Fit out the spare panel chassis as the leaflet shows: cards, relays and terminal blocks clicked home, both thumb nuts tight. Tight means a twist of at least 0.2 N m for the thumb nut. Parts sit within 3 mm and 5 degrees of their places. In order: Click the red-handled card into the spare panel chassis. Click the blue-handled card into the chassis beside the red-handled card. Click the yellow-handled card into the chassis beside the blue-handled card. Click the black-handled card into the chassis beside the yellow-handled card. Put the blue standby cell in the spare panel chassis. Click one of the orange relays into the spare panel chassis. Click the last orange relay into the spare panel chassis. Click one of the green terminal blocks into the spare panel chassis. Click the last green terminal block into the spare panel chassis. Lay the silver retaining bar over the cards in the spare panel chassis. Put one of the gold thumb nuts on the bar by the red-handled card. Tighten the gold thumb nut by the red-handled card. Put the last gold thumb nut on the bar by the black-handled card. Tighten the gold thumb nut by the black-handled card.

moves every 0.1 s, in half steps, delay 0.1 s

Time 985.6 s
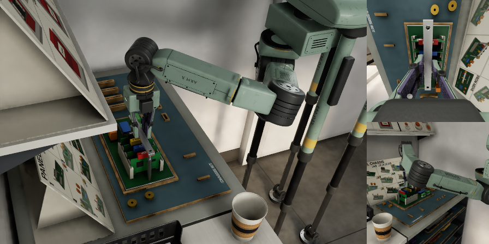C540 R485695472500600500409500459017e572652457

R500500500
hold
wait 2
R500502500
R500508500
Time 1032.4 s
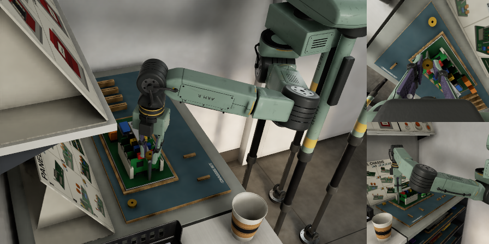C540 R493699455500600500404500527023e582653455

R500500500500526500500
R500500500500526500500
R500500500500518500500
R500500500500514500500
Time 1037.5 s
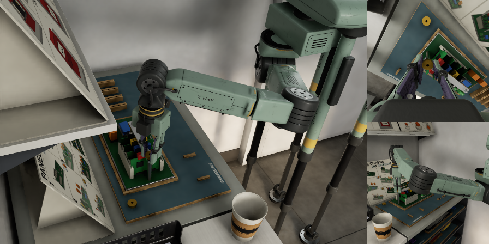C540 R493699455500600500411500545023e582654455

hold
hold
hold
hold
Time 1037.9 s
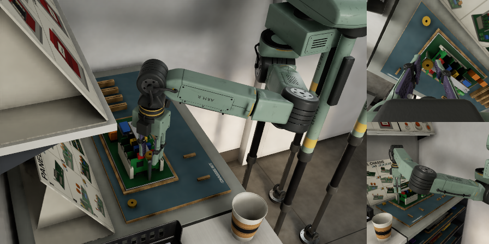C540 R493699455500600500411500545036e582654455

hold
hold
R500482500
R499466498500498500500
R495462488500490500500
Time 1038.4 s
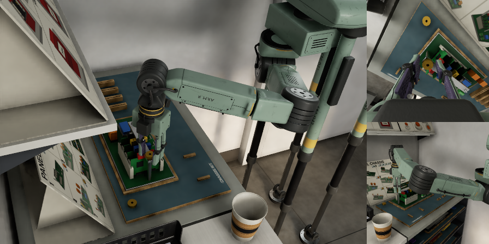C540 R493698455500600500411500545037e581654455

R490468477500476500508
R490482475500452500500
R491492479500428500500
R491498481500410500500
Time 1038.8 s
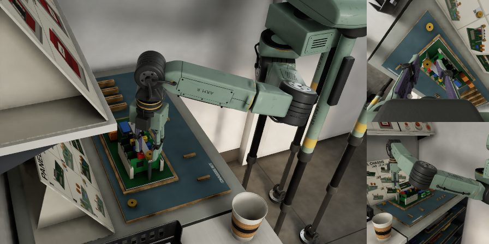C540 R491692451500600501404500527042e579650457

R490498477500400500500
R490500475500398500500
R489502472498398499500
R487504470498398499500
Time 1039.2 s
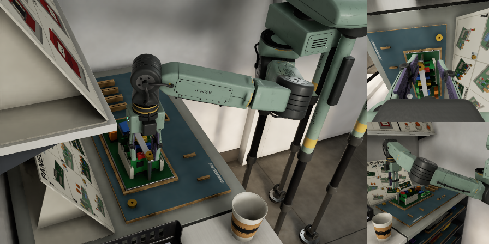C540 R489691447500600501409500459045e577647458

R487506470500398500500
R489512472499398502500
R488516474498400499500
R490522477498398499500
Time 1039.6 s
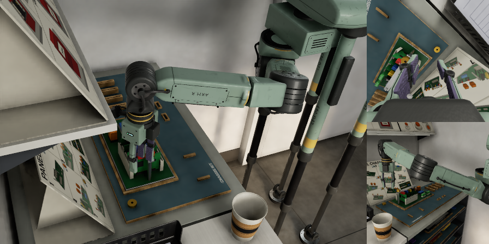C540 R486693440500600501462501408045e574644459

R489528478500402500500
R492544477499420502500e492528490
R490562477499444502500e492542485
R492580483500472500500
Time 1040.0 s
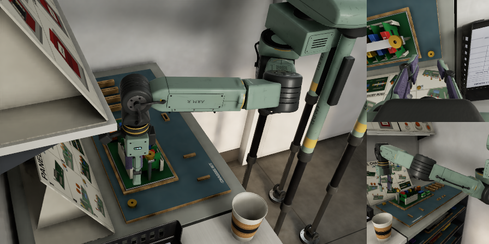C540 R484699436500600500528500404045e571646459

R495582488
R499566496
R499546498
R500520500
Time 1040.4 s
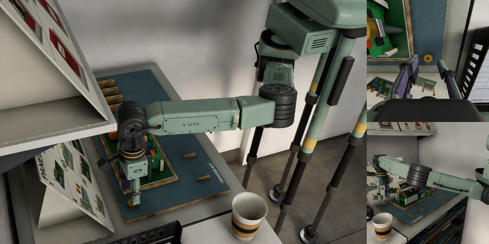C540 R483715433500600501540500408045e570654457

R500506500
hold
hold
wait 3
R500512500
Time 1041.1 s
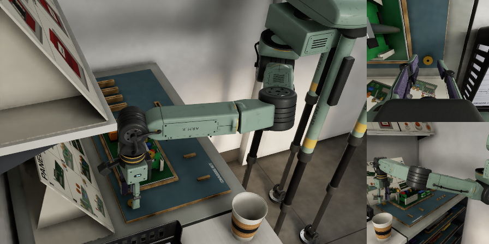C540 R483718433500600500540500408045e570656456

R501524498
R501530498
R500526500
hold
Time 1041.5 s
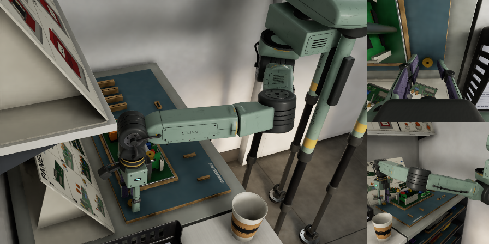C540 R483722432500600500540500408045e570657456

R502506501
hold
R500500500500500500460
R500500500500500500460
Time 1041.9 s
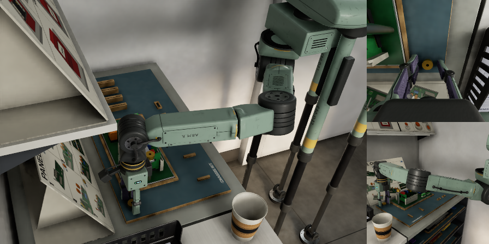C540 R483724433500600500540500408045e570658456

R500500500500500500460
R500500500500500500460
hold
hold
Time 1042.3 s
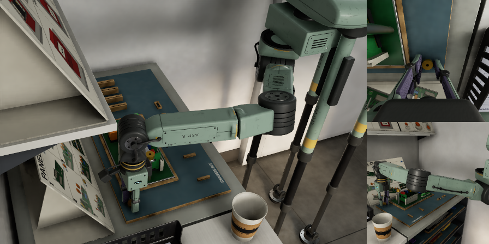C540 R483724433500600500540500408024e570658456

hold
hold
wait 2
R500492500
R500480500
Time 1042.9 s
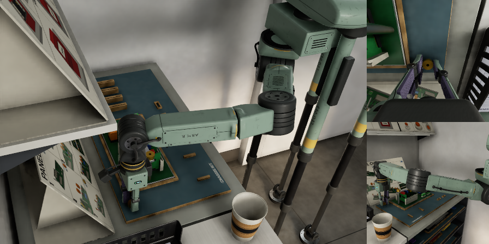C540 R483724433500600500540500408023e570658456

R499456504
R500434508
R498410524
R495400540500494500500
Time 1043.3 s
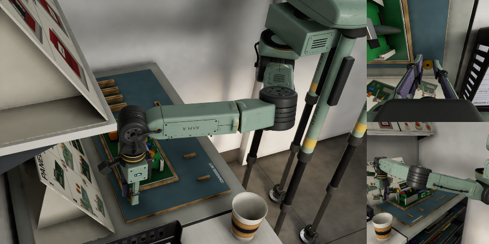C540 R483715433500600500540500408023e571654457

R493420548500472500500
R494448546500450500500
R493464548501434498500e498486506
R495472548502430499500e497492503
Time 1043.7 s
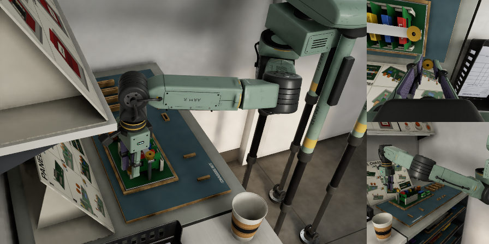C540 R482699442499600499556500417023e571644460

R494478552502428501500e498498501
R493480556500426500500e498498501
R492486562500426500500e495494503
R493490564500426500500e493498502
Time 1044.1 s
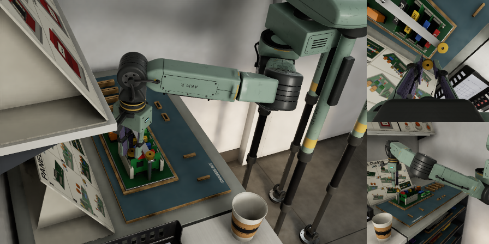C540 R481693454500600500590500457023e571643461

R492492566502428501500e493496504
R492494566502428501500e487500503
R494494562502426501500e487502501
R493498558502426501500e487500503
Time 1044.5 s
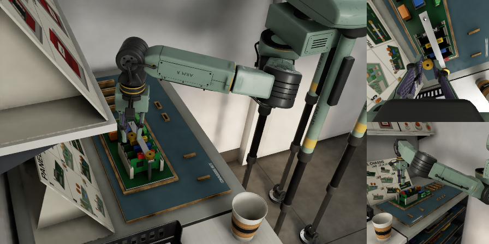C540 R479691467500600499600500508023e569642461

R494500552502426499500e485506502
R495500550501428498500e484502504
R493502548500436500500e488492507
R494504552500448500500
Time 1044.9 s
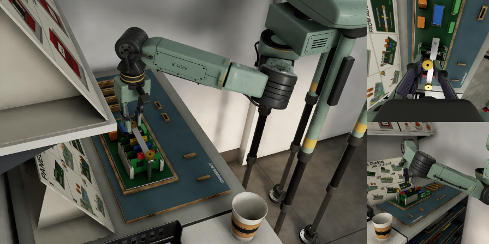C540 R478691479500600500582500557023e566643462

R496512546500470500500
R496518538
R496514524
R500506508502500501500
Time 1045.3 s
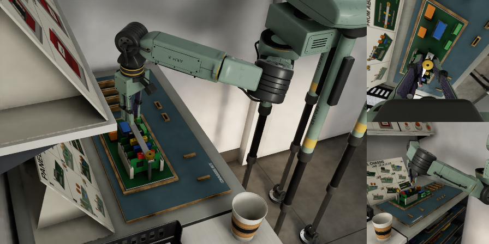C540 R477694489500600499566500575023e563641464

hold
hold
hold
hold
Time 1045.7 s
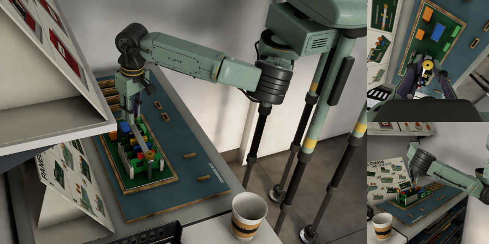C540 R477694489500600500566500576023e564641463

hold
R500506500
R500514500
R500518500
R500516500
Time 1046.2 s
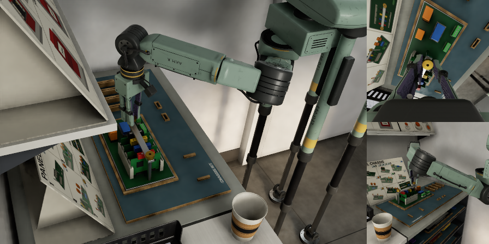C540 R477696489500600500566500576023e564641463

R500510500
hold
hold
R500502500500550500500
R500502500500600500500
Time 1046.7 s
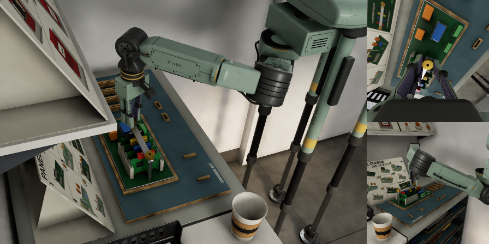C540 R477698489500600500566500576023e564642463

R500502500500622500500
R500502500500622500500
R498502499500624500500e490538489
R498502499500624500500
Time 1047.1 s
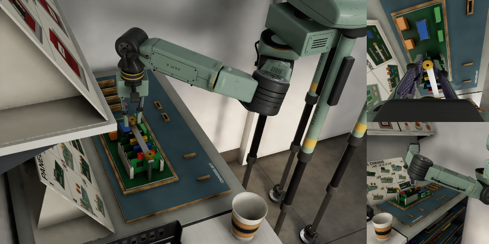C540 R477698489500600500600500495023e562650460

R498502499500620500500
R498502499500624500500
R498502499500622500500e498504499
R496502499500624500500
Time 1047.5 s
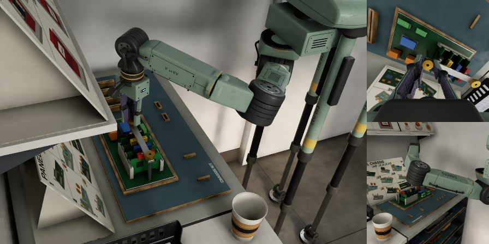C540 R478698489500600500568500427023e560655459

R496502499500622500500e500500500
R496502499500624500500e502494501
R496502501499622502500
R496502501501622502500e500502500
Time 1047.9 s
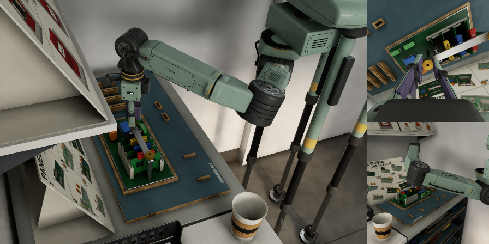C540 R478698489501600500486500401023e560654459

R496502501502620501500e502498501
R496502501500624500500
R498502501500624500500e500498500
R497502503500622500500e502496501
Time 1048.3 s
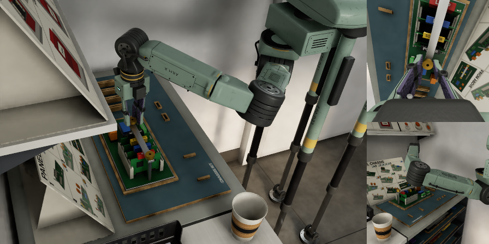C540 R477698489500600500409500458023e560655459

R497502503500624500500
R497502503500624500500e502498501
R498502501502624501500e502496501
R498502501500624500500
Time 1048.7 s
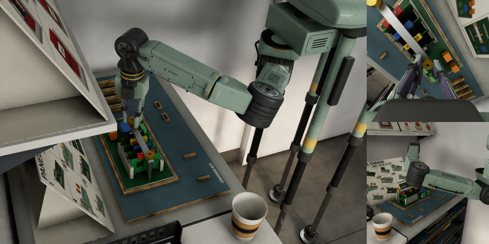C540 R477698489500600499406500534023e560655459

R499502502500622500500e500498500
R499502502500624500500
R499502502500622500500e496510499
R499502502500616500514
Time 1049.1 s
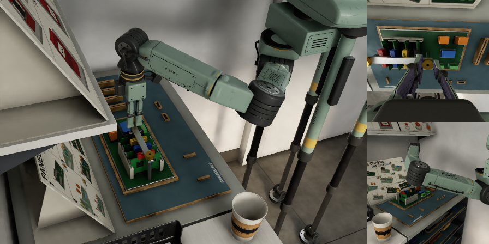C540 R477698489500600499467501594023e560655459

R499502502500572500507
R499500502500528500500
hold
R501498498500492500500
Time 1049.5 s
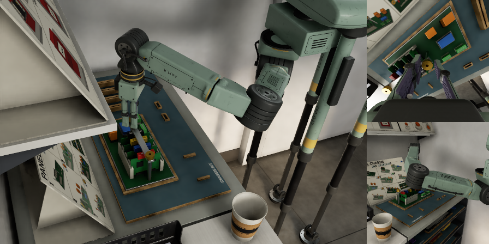C540 R477698490500600500522500598030e560658459

R501498498500448500500
R500500500500404500500
R500500500500382500500
R500500500500378500500
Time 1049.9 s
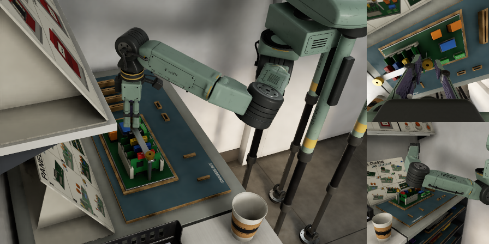C540 R477698489500600499487500599030e560655459

R498498499502378501500
R500500500502378501500
R500500500500378500500e510462511
R500500500500380500500
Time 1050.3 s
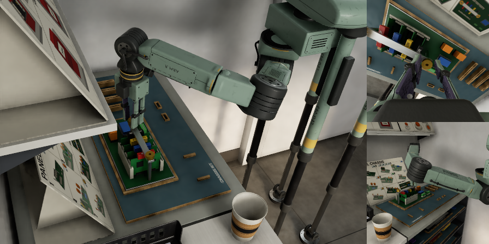C540 R477698489500600500409500541030e562647461

R500498500500378500500e503488503
R501500498499376502500
R501502498500378500500e501506498
R500500500500378500500e498504499
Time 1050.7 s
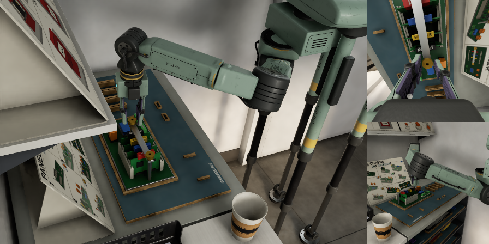C540 R477698489500600500406500465030e563645462

R498500499500376500500e497510497
R500498500500378500500e502500499
R502500501500376500500e502500499
R500500500500376500500e502502499
